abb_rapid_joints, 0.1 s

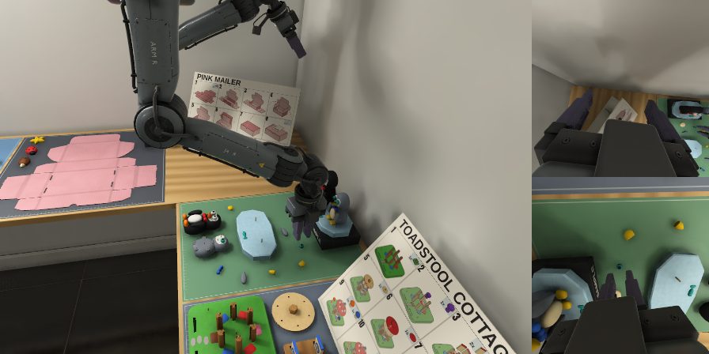R joints -10 3 2 81 -9 -71 84, 340 -266 830, 0 0 -100, -97 -23 0, 21. L joints -18 0 0 139 4 -87 -4, 410 252 1180, 56 0 -83, 0 -100 0, 94. Torso joints 682. Base. Camera 108 -920 1514, 15 79 -59, 99 -15 5
T_ROB_R: MoveAbsJ [-10.5,2.7,1.9,81.2,-9.0,-70.6,83.7], vmax, fine, tool0;
T_ROB_R: g_MoveTo 20.7;
T_ROB_L: MoveAbsJ [-17.5,-0.2,0.1,138.7,3.9,-87.0,-4.0], vmax, fine, tool0;
T_ROB_L: g_MoveTo 94.0;
Set_torso [682.4];
Set_base [0.0,0.0,0.0];

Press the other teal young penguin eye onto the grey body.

T_ROB_R: MoveAbsJ [-10.5,2.7,1.8,81.1,-8.9,-70.3,83.7], vmax, fine, tool0;
T_ROB_L: MoveAbsJ [-17.5,-0.4,0.1,138.7,3.9,-87.0,-4.2], vmax, fine, tool0;
